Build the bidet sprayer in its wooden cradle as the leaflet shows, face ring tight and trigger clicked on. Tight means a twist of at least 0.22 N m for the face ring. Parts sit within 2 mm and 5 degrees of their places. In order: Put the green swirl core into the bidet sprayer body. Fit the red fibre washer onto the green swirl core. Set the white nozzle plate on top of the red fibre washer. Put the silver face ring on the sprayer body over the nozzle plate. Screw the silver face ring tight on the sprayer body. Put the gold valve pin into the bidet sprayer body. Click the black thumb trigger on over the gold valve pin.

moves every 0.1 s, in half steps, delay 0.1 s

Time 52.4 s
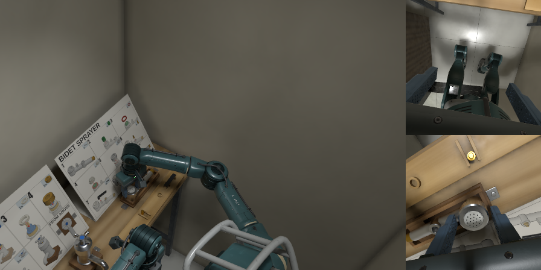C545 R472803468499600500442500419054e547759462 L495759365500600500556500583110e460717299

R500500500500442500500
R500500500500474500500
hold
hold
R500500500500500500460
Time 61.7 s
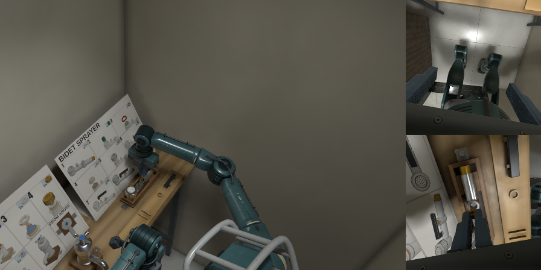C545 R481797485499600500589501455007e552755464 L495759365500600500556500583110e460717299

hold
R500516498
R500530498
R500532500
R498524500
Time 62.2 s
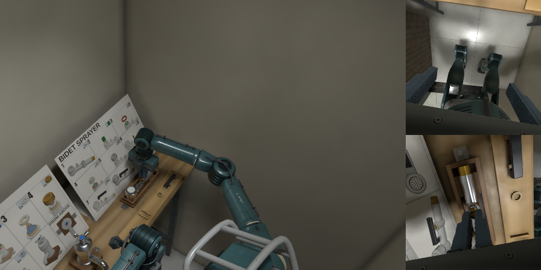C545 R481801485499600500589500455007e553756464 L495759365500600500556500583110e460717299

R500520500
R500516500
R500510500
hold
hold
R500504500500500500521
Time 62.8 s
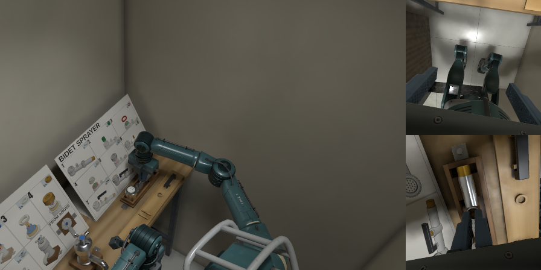C545 R481805485499600500589501455007e553758465 L495759365500600500556500583110e460717299

hold
hold
hold
hold
hold
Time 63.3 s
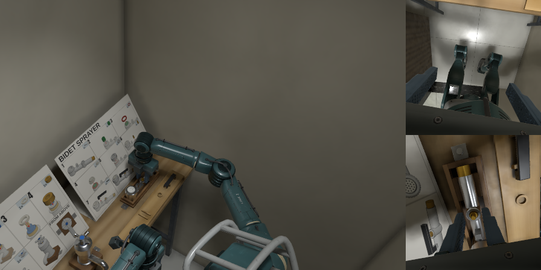C545 R481805485499600500589501455028e553759465 L495759365500600500556500583110e460717299

R502488500
R502468498
R518454498
R545452495
R569468494e572484522
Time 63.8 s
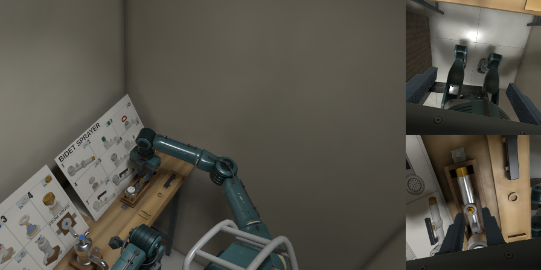C545 R484798485499600500589501455028e555756465 L495759365500600500556500583110e460717299

R583488493498502500500
R581510493
R567526493
R545532495
R523530497
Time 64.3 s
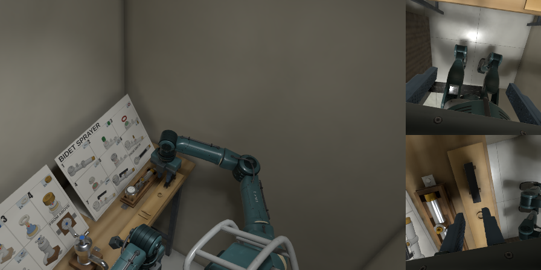C545 R503799483499600500589501454028e576757471 L495759365500600500556500583110e460717299

R508522499
hold
R500502500
hold
hold
R498524504
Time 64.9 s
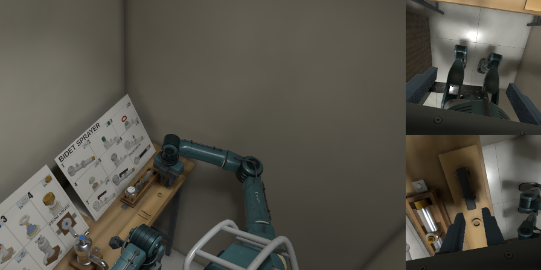C545 R505803483499600499589500454028e579759471 L495759365500600500556500583110e460717299

R497546506
R500548504
R500536502
R500520500
hold
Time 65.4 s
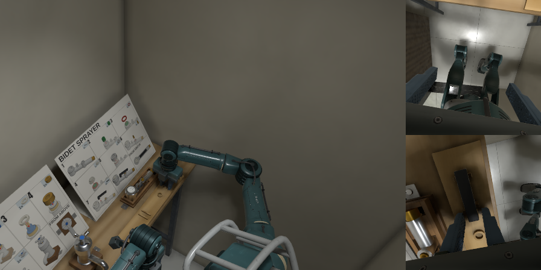C545 R505812484499600499589500454028e579762471 L495759365500600500556500583110e460717299

hold
hold
R500500500500500500472
hold
hold
hold
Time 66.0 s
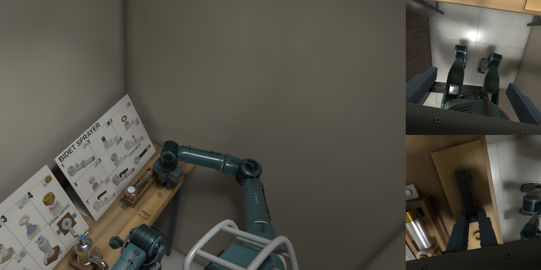C545 R504812484499600499589500454016e579763471 L495759365500600500556500583110e460717299

hold
hold
R500486500
R498464500
R482444496e480472496
R457434489
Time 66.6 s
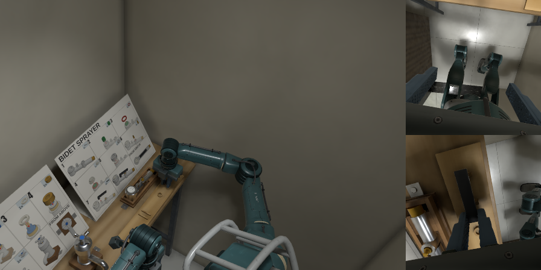C545 R504807484499600499589500454015e579761471 L495759365500600500556500583110e460717299

R432438482
R416458478
R410478478
R416496480502500500500
R433508484
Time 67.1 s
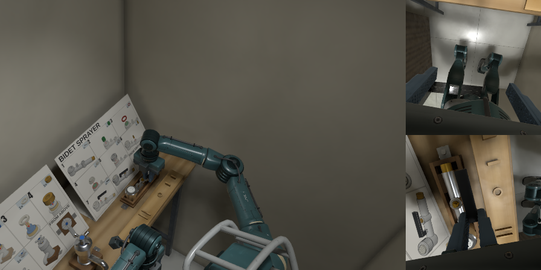C545 R484796478500600499589500454015e560755467 L495759365500600500556500583110e460718299

R459516489
R481516494
R492508499
hold
hold
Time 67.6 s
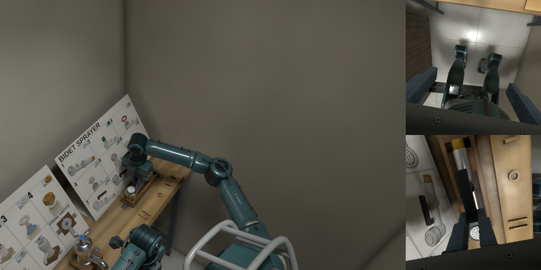C545 R476799476499600500589500454015e550756463 L495759365500600500556500583110e460718299

hold
R502514500
R502526500500498500500
R500528500
R500520500
R500510500
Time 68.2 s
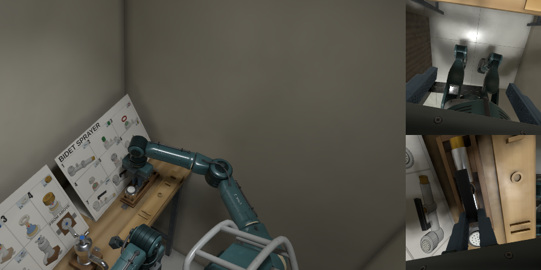C545 R476803477499600500589500455015e550758463 L495759365500600500556500583110e460718299

hold
hold
hold
R500506500
R500514500e502496500
R500516500e504498500
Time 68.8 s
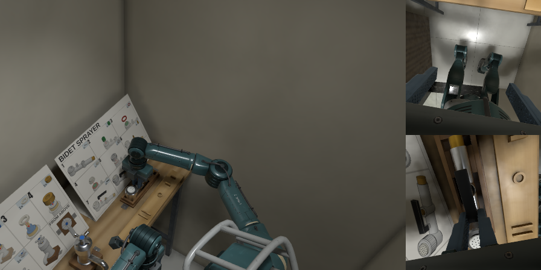C545 R476805477499600500589500455015e550759464 L495759365500600500556500583110e460718299

R500520500
R500526500
R500530500
hold
hold
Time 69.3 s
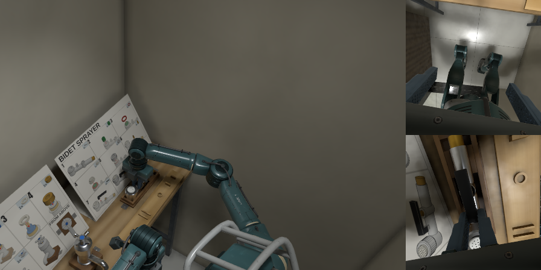C545 R476805477498600500589501455015e551758464 L496759365499600500556500583110e460718299

R500520500
R500512500
R500504500
R500498498
R500496498
hold
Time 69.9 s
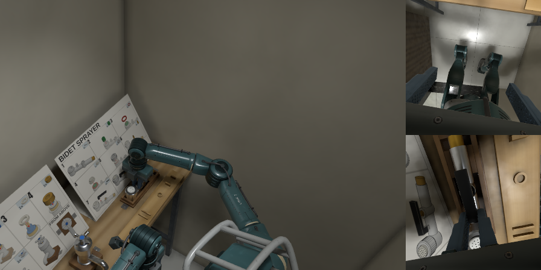C545 R476805477499600500589501455015e551758464 L495759365500600500556500583110e460718299

hold
hold
R500498500500500500535
hold
hold
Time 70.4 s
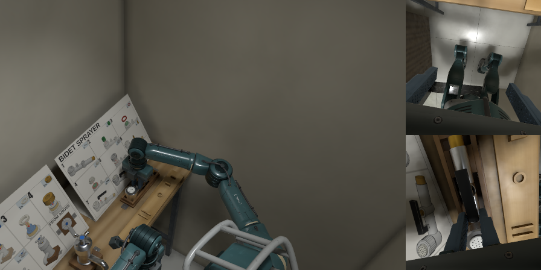C545 R476805476499600500589500455024e551758464 L495759365500600500556500583110e460718299

hold
hold
hold
R500498500
R500480500
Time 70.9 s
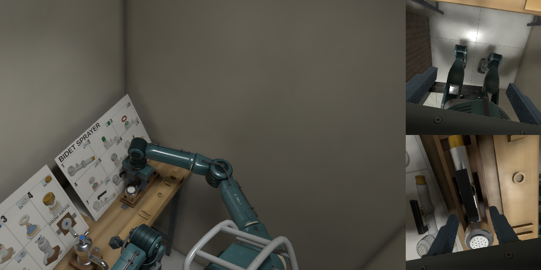C545 R476805476499600500589500455050e551758464 L495759365500600500556500583110e460718299

R500460500
R508440497
R519430494
R529434489
R534448488
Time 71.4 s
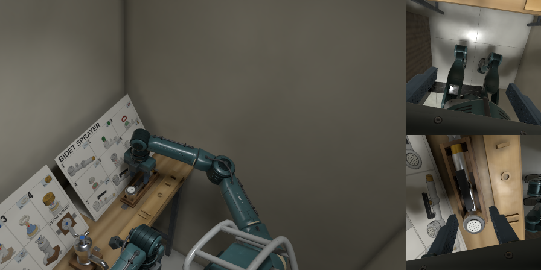C545 R479791475499600500589501455050e551753463 L495759365500600500556500583110e460718299

R529462489
R519478492
R511488495
hold
hold
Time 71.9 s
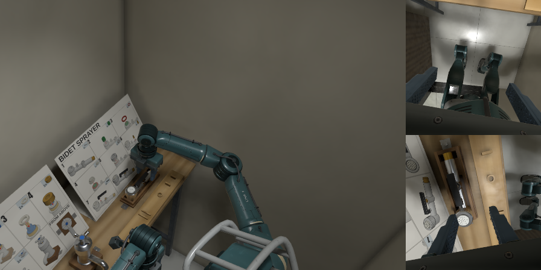C545 R485783473499600500589501455050e557749465 L495759365500600500556500583110e460718299

hold
hold
hold
hold
hold
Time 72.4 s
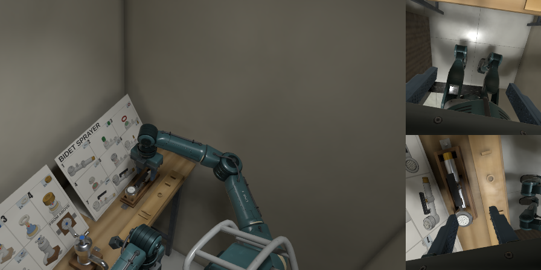C545 R485783473500600500589500455050e557749465 L495759365500600500556500583110e460718299

hold
hold
hold
hold
hold
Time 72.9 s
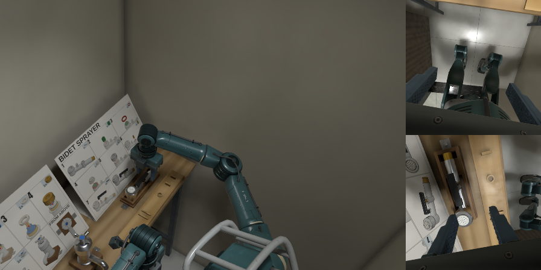C545 R485783473500600500589500455050e557749465 L495759365500600500556500583110e460718299

done
